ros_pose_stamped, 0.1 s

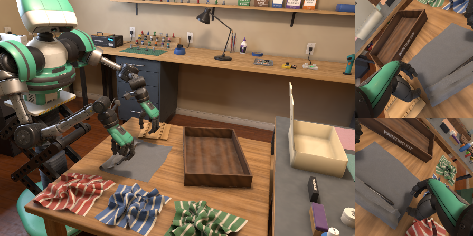R 535 -188 823, -22 -2 -97, 97 9 -22, 35, tips 15 22 124, 23 72 125, 6 72 125, -10 40 66, -21 39 59. L 533 54 825, -23 1 -97, -97 9 23, 35, tips 15 -22 124, 24 -72 125, 6 -72 125, -10 -41 66, -21 -39 59. Base. Camera 1040 -1003 1425, -29 86 -42, 94 34 4
right_pose: {position: {x: 0.5354, y: -0.1882, z: 0.8234}, orientation: {x: -0.669, y: -0.735, z: 0.082, w: 0.078}}
right_gripper: {position: 0.0351}
right_thumb: {thumb_x: 0.0150, thumb_y: 0.0218, thumb_z: 0.1240}
right_index: {index_x: 0.0235, index_y: 0.0720, index_z: 0.1254}
right_middle: {middle_x: 0.0062, middle_y: 0.0717, middle_z: 0.1255}
right_ring: {ring_x: -0.0096, ring_y: 0.0398, ring_z: 0.0663}
right_little: {little_x: -0.0214, little_y: 0.0394, little_z: 0.0592}
left_pose: {position: {x: 0.5334, y: 0.0542, z: 0.8245}, orientation: {x: 0.671, y: -0.733, z: -0.082, w: 0.080}}
left_gripper: {position: 0.0349}
left_thumb: {thumb_x: 0.0148, thumb_y: -0.0220, thumb_z: 0.1242}
left_index: {index_x: 0.0236, index_y: -0.0717, index_z: 0.1251}
left_middle: {middle_x: 0.0064, middle_y: -0.0722, middle_z: 0.1253}
left_ring: {ring_x: -0.0096, ring_y: -0.0407, ring_z: 0.0657}
left_little: {little_x: -0.0210, little_y: -0.0394, little_z: 0.0593}
base: {forward: 0.0000, left: 0.0000, turn_left: 0.000}

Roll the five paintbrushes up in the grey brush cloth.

right_pose: {position: {x: 0.5429, y: -0.1884, z: 0.8278}, orientation: {x: -0.671, y: -0.736, z: 0.063, w: 0.061}}
right_gripper: {position: 0.0353}
right_thumb: {thumb_x: 0.0151, thumb_y: 0.0215, thumb_z: 0.1240}
right_index: {index_x: 0.0235, index_y: 0.0721, index_z: 0.1254}
right_middle: {middle_x: 0.0062, middle_y: 0.0718, middle_z: 0.1255}
right_ring: {ring_x: -0.0096, ring_y: 0.0397, ring_z: 0.0664}
right_little: {little_x: -0.0208, little_y: 0.0397, little_z: 0.0586}
left_pose: {position: {x: 0.5408, y: 0.0538, z: 0.8289}, orientation: {x: 0.673, y: -0.735, z: -0.063, w: 0.065}}
left_gripper: {position: 0.0350}
left_thumb: {thumb_x: 0.0149, thumb_y: -0.0219, thumb_z: 0.1242}
left_index: {index_x: 0.0236, index_y: -0.0718, index_z: 0.1251}
left_middle: {middle_x: 0.0064, middle_y: -0.0723, middle_z: 0.1252}
left_ring: {ring_x: -0.0097, ring_y: -0.0408, ring_z: 0.0652}
left_little: {little_x: -0.0216, little_y: -0.0391, little_z: 0.0594}
base: {forward: 0.0000, left: 0.0001, turn_left: 0.000}
